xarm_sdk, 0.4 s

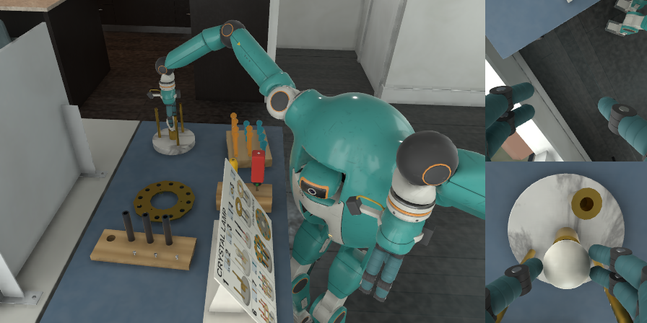R 205 -732 118, -1 0 -100, -53 -85 0, 43, tips 0 -31 145, 12 29 147, -12 30 147. L 399 356 413, 1 0 -100, -96 -28 -1, 60, tips 0 39 145, 12 -38 146, -12 -38 146. Base. Camera 829 515 933, -50 -62 -60, -79 62 2
right.set_servo_cartesian([204.7, -732.2, 118.2, 179.8, 0.5, -32.1])
right.set_gripper_position(291)
right.move_thumb(0.0, -30.9, 145.4)
right.move_index(11.5, 29.0, 146.6)
right.move_middle(-11.5, 29.8, 146.8)
left.set_servo_cartesian([398.8, 356.4, 413.0, -179.7, 0.0, -73.4])
left.set_gripper_position(405)
left.move_thumb(0.0, 39.3, 145.3)
left.move_index(11.5, -37.9, 146.4)
left.move_middle(-11.5, -37.9, 146.4)
base.move(0.0, 0.0, 0.0)

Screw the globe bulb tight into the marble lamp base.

right.set_servo_cartesian([204.1, -732.8, 118.3, 179.8, 0.5, -25.6])
right.set_gripper_position(307)
right.move_thumb(0.0, -31.6, 145.4)
right.move_index(11.5, 29.7, 146.5)
right.move_middle(-11.5, 30.5, 146.7)
left.set_gripper_position(407)
left.move_thumb(0.0, 39.4, 145.4)
left.move_index(11.5, -38.3, 146.2)
left.move_middle(-11.5, -38.3, 146.2)
